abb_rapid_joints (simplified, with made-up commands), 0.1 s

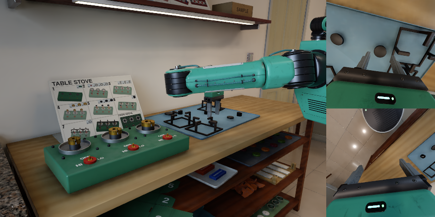R joints 116 53 -80 135 -56 100 -77, 341 -198 295, 0 0 -100, 28 96 0, 110. L joints 74 63 -79 121 83 -91 80, 482 299 60, -1 -1 -100, -40 92 0, 60. Torso joints 569. Base. Camera -522 961 381, 91 -35 -24, -36 -93 0
T_ROB_R: MoveAbsJ [116.4,53.3,-80.1,135.0,-56.4,99.9,-77.4], v10, fine, tool0;
T_ROB_R: g_MoveTo 110.0;
T_ROB_L: MoveAbsJ [74.2,63.2,-78.6,120.7,83.1,-91.2,80.4], v10, fine, tool0;
T_ROB_L: g_MoveTo 60.5;
Set_torso [568.5];
Set_base [0.0,0.0,0.0];

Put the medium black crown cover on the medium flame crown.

T_ROB_L: MoveAbsJ [73.2,63.1,-79.1,120.8,81.4,-90.2,80.7], v50, fine, tool0;
Set_base [0.1,0.0,0.0];
